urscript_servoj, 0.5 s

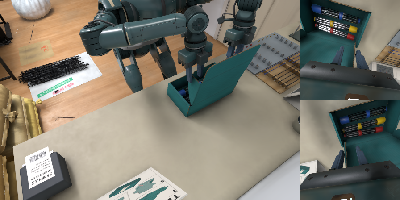R joints 110 28 -89 92 -79 91 -116, 490 -78 194, 17 8 -98, -2 100 8, 36. L joints 109 34 -89 96 -80 92 -117, 488 117 192, 18 -7 -98, -1 100 -7, 37. Torso joints 194. Base. Camera 819 -449 666, -53 29 -80, 50 87 -1
servoj([1.9125, 0.4856, -1.5561, 1.6057, -1.3805, 1.5858, -2.0197]) # right
rq_move(170) # right
servoj([1.9071, 0.5949, -1.5503, 1.6690, -1.3941, 1.6027, -2.0366]) # left
rq_move(170) # left
set_torso([0.194])
set_base([0.000, 0.000, 0.0000])

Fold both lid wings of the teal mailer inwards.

servoj([1.9025, 0.4667, -1.5473, 1.6023, -1.3990, 1.5501, -1.9882]) # right
rq_move(157) # right
servoj([1.8962, 0.5745, -1.5389, 1.6586, -1.4074, 1.5702, -2.0190]) # left
rq_move(158) # left
set_base([0.000, 0.000, -0.0001])
